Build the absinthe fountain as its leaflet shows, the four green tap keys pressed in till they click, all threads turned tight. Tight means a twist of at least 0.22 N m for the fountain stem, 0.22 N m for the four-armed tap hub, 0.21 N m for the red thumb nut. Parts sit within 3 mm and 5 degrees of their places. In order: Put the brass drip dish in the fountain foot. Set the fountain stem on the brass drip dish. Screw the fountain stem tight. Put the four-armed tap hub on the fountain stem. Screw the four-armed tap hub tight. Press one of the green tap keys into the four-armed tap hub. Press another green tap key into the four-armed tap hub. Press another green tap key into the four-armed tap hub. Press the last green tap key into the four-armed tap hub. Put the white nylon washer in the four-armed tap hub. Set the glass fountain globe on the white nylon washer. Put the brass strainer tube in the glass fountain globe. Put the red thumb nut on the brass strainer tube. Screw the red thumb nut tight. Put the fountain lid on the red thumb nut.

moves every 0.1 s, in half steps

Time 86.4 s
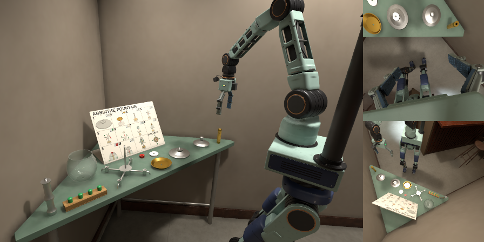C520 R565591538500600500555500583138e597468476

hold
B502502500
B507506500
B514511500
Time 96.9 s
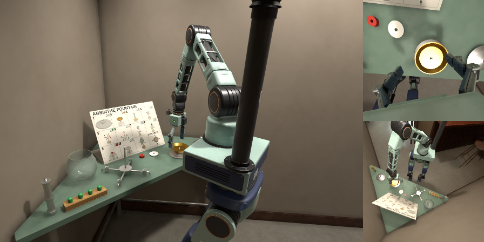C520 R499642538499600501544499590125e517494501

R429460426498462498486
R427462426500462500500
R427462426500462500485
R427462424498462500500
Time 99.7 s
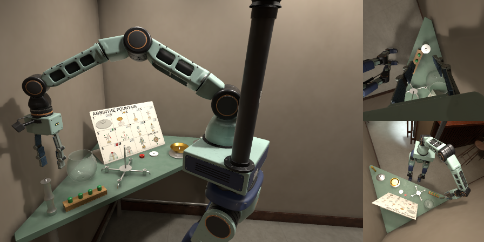C520 R385611422502600500401501514060e462508444

R468516469499488504500
R486514488
R495508497500498502500
hold
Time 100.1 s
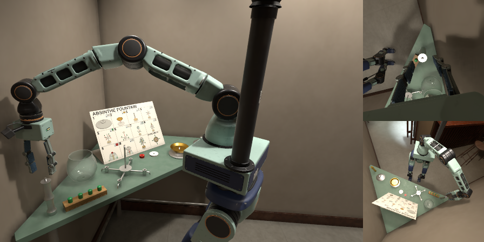C520 R380613418500600500400500508060e459513441

hold
hold
hold
hold
R504514501
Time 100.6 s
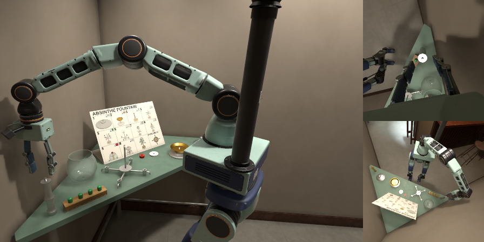C520 R380614418500600500400500508060e459513441

R506528501
R504540501
R500544500
R500548500
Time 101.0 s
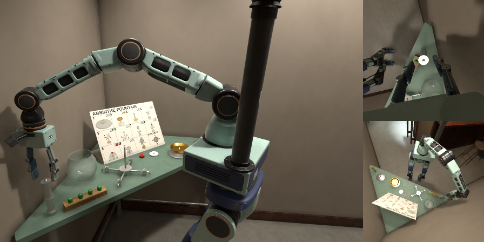C520 R381621418500600500400500508060e458516442

R500544500
R500526500
R500508500
hold
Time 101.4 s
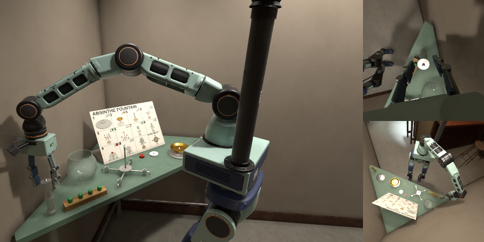C520 R381628418500600500400500508060e457519441

R500498502500500500460
R500500500500500500460
R500500500500500500460
R500500500500500500460
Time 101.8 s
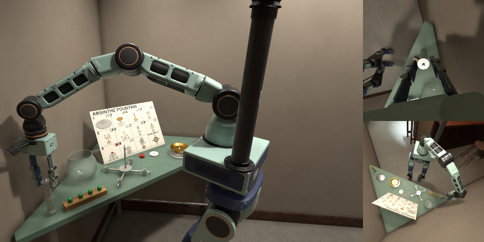C520 R381627418500600500400500508036e457519441

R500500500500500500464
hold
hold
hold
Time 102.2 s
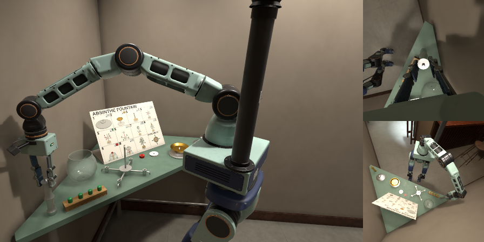C520 R381627418500600500400500508032e457519441

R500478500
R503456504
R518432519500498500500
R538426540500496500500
